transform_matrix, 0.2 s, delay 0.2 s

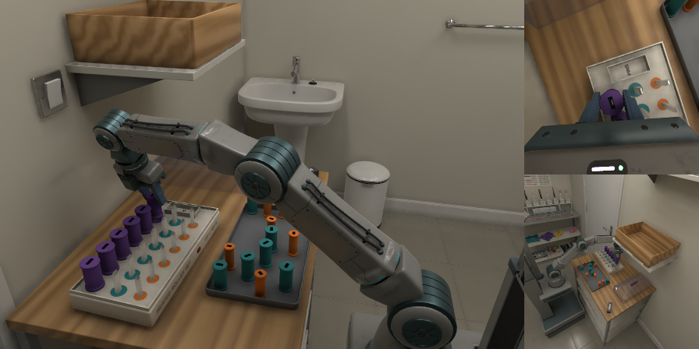R 674 -193 928, -11 -36 -93, -96 29 0, 37. Base. Camera 234 599 1450, 18 -87 -46, -98 -21 1
matrix: -0.268 -0.958 -0.106 0.674 -0.888 0.288 -0.359 -0.193 0.374 -0.002 -0.927 0.928; gripper: 0.037
base: 0.000 0.000 0.000

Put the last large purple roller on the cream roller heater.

matrix: -0.268 -0.958 -0.105 0.675 -0.888 0.288 -0.358 -0.193 0.374 -0.003 -0.928 0.915; gripper: 0.031
